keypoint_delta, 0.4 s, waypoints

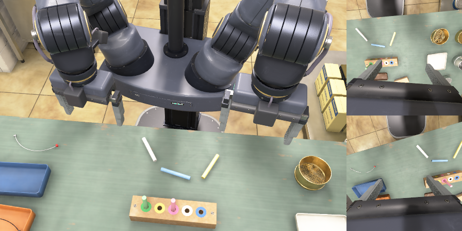R -176 525 401, 0 100 0, 97 0 -26, 110. L 151 475 322, 0 100 0, 97 0 -26, 110. Camera 728, -1 80 60, 100 1 0

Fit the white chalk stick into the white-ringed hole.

R500500500 L461532501435502556554496508
